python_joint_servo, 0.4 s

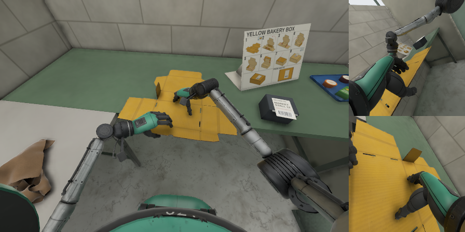R joints 42 13 -39 81 37 -64 -8, 570 0 14, 4 2 -100, 72 69 4, 96, tips 14 -14 122, 21 106 124, 4 105 125, -13 107 122, -28 104 102. L joints -8 18 -3 117 78 -56 -63, 405 73 42, 28 -52 -80, -39 70 -59, 58, tips 18 -7 124, 21 -80 125, 4 -80 125, -12 -81 122, -27 -83 109. Torso joints 258. Base. Head 4 46. Camera 122 6 504, 61 5 -79, 7 -100 -1
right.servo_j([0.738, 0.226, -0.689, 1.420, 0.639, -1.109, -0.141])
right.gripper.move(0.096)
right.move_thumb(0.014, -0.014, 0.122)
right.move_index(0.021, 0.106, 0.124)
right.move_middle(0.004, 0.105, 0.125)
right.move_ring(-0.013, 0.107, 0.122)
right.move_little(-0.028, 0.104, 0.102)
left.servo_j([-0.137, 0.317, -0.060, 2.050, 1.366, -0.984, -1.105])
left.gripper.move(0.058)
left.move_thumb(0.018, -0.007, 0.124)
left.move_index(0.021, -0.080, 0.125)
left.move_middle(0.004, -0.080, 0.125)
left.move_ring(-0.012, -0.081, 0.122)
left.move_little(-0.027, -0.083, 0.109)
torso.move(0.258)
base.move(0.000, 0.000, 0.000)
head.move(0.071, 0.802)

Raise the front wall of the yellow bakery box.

right.servo_j([0.728, 0.221, -0.694, 1.386, 0.644, -1.085, -0.157])
right.gripper.move(0.089)
right.move_thumb(0.017, -0.007, 0.124)
right.move_middle(0.004, 0.110, 0.126)
left.servo_j([0.056, 0.306, -0.125, 2.061, 1.088, -1.031, -0.767])
left.gripper.move(0.040)
left.move_thumb(0.012, -0.019, 0.124)
head.move(0.069, 0.802)
